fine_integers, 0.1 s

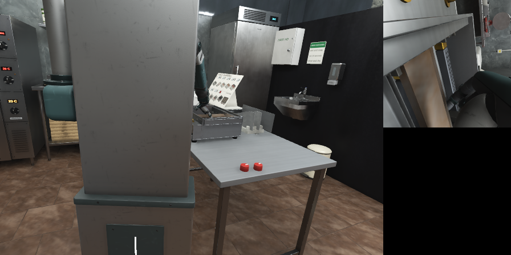R 798 -262 893, 22 -57 -79, 94 35 0, 34, tips 15 13 124, 15 78 125, 6 45 62. Base. Camera -549 -102 1205, 96 -4 -29, -2 -100 6
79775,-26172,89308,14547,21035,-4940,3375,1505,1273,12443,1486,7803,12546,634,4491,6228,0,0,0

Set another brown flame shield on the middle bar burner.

79759,-26153,89329,14563,21015,-4966,3682,1513,962,12443,1493,8101,12542,636,4494,6219,1,0,-2
